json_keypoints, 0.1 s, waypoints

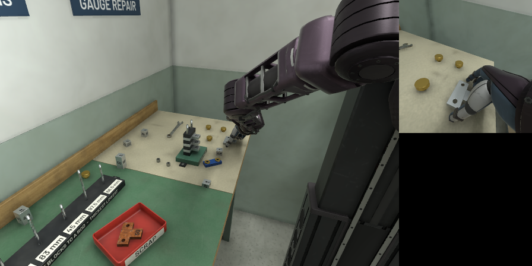R -439 -412 861, 0 -47 -88, -100 0 0, 52, tips 12 -5 104, 13 83 105, 5 37 62, -8 34 55, -18 33 50. Base. Camera 413 -270 1344, -84 -28 -47, -32 95 2
{"arm": {"points": [-438.9, -355.7, 967.1, -402.6, -412.1, 861.2, -475.0, -412.4, 861.3], "thumb": [12.1, -4.9, 104.4], "index": [12.6, 83.2, 105.2], "middle": [5.2, 36.9, 61.9], "ring": [-8.3, 33.8, 55.3], "little": [-18.0, 32.9, 50.2]}, "base": [0.0, 0.0, 0.000]}

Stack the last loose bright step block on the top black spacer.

{"arm": {"points": [-439.4, -356.4, 967.3, -407.2, -412.1, 861.2, -470.3, -413.0, 861.3], "thumb": [12.5, 1.7, 104.5], "index": [12.6, 75.1, 105.3], "middle": [5.3, 36.9, 62.0], "ring": [-8.3, 34.2, 54.7], "little": [-17.8, 33.0, 50.3]}, "base": [-0.1, -0.2, 0.001]}
